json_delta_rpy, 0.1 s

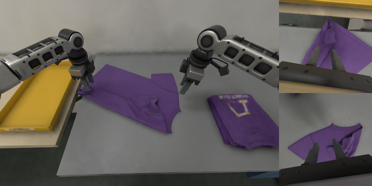R 493 -176 911, 2 14 -99, -96 27 2, 39. L 553 229 872, 0 -1 -100, 99 -14 0, 33. Base. Head 0 49. Camera 118 0 1303, 66 0 -75, 0 -100 0

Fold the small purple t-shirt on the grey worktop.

{"right": {"position": {"x": -1.5, "y": 17.2, "z": -5.0}, "rotation": {"roll": -1.0, "pitch": 0.0, "yaw": -1.0}, "grip": 0.44}}
